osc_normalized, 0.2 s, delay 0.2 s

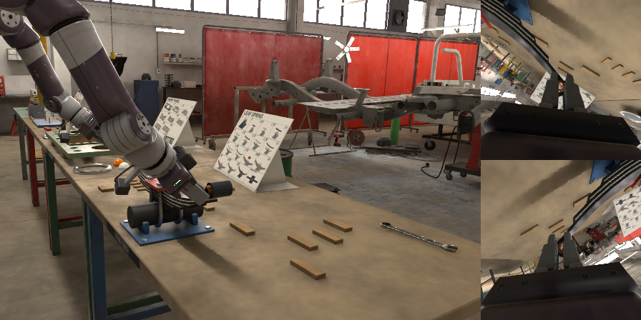R 536 -300 183, 72 26 -64, 0 92 38, 14. L 535 299 186, 70 -27 -66, 0 92 -39, 14. Base. Camera 172 -1040 425, 52 83 -20, 85 -53 2

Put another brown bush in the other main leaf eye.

[0.021, 0.001, -0.001, 0.000, 0.000, 0.000, 0.70, 0.021, -0.001, -0.002, 0.000, 0.000, 0.000, 0.70, 0.000, 0.000, 0.000]
